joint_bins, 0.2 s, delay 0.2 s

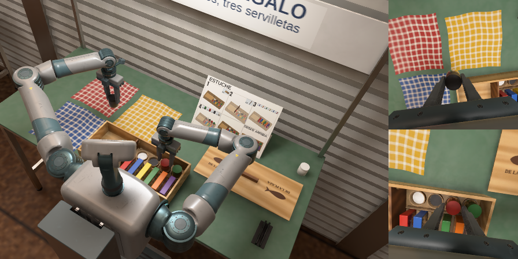R joints 89 11 -93 116 88 -88 105, 447 48 77, 0 0 -100, 0 -100 0, 53. L joints 111 64 -106 102 99 -91 36, 567 441 178, 0 0 -100, 0 -100 0, 47. Torso joints 693. Base. Camera -314 -412 1390, 59 26 -77, 49 -87 8

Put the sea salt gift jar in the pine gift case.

135 130 134 128 137 124 126 144 128 128 128 128 128 128 128 82 128 128 128 128
